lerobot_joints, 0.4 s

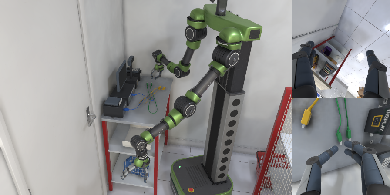R joints 71 13 88 -14 -109 -59, 264 -667 936, 40 -11 -91, 88 -23 41, 14, tips 0 -16 145, 12 15 147, -12 15 146. L joints 18 42 31 -12 -84 -12, 688 442 885, 45 16 -88, -89 4 -45, 126, tips 0 75 145, 12 -74 147, -12 -74 147. Torso joints 758. Base. Camera 883 1519 2116, -20 -83 -53, -97 24 0
{"right_j1.pos": 70.5, "right_j2.pos": 13.1, "right_j3.pos": 87.6, "right_j4.pos": -13.6, "right_j5.pos": -109.1, "right_j6.pos": -59.2, "right_grip.pos": 11, "right_thumb_x.pos": 0.0, "right_thumb_y.pos": -16.1, "right_thumb_z.pos": 145.1, "right_index_x.pos": 11.5, "right_index_y.pos": 15.3, "right_index_z.pos": 146.7, "right_middle_x.pos": -11.5, "right_middle_y.pos": 14.7, "right_middle_z.pos": 146.2, "left_j1.pos": 17.8, "left_j2.pos": 42.2, "left_j3.pos": 31.3, "left_j4.pos": -12.4, "left_j5.pos": -83.7, "left_j6.pos": -12.0, "left_grip.pos": 100, "left_thumb_x.pos": 0.0, "left_thumb_y.pos": 75.2, "left_thumb_z.pos": 145.4, "left_index_x.pos": 11.5, "left_index_y.pos": -74.1, "left_index_z.pos": 146.5, "left_middle_x.pos": -11.5, "left_middle_y.pos": -74.1, "left_middle_z.pos": 146.5, "t1.pos": 757.5, "forward.pos": 0.0, "left.pos": 0.0, "turn_left.pos": 0.0}

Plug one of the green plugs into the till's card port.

{"right_j1.pos": 67.8, "right_j2.pos": 13.4, "right_j3.pos": 82.3, "right_j4.pos": -16.3, "right_j5.pos": -105.2, "right_j6.pos": -61.1, "right_grip.pos": 11, "right_thumb_x.pos": 0.0, "right_thumb_y.pos": -16.4, "right_thumb_z.pos": 145.0, "right_index_x.pos": 11.5, "right_index_y.pos": 15.5, "right_index_z.pos": 146.1, "right_middle_x.pos": -11.5, "right_middle_y.pos": 15.1, "right_middle_z.pos": 146.3, "left_j1.pos": 17.7, "left_j2.pos": 42.3, "left_j3.pos": 31.1, "left_j4.pos": -12.4, "left_j5.pos": -83.6, "left_j6.pos": -11.9, "left_grip.pos": 100, "left_thumb_x.pos": 0.0, "left_thumb_y.pos": 75.2, "left_thumb_z.pos": 145.4, "left_index_x.pos": 11.5, "left_index_y.pos": -74.1, "left_index_z.pos": 146.5, "left_middle_x.pos": -11.5, "left_middle_y.pos": -74.1, "left_middle_z.pos": 146.5, "t1.pos": 757.5, "forward.pos": 0.0, "left.pos": 0.0, "turn_left.pos": 0.0}
